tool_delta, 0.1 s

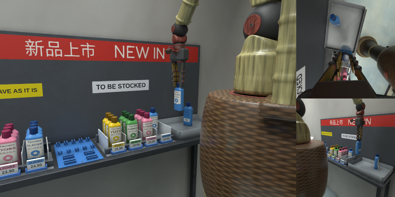R 164 86 1057, 1 100 0, 68 -1 -74, 26. Base. Camera 368, 0 16 99, 100 0 0

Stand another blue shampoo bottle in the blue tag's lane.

R478493499501499468493 B500500500
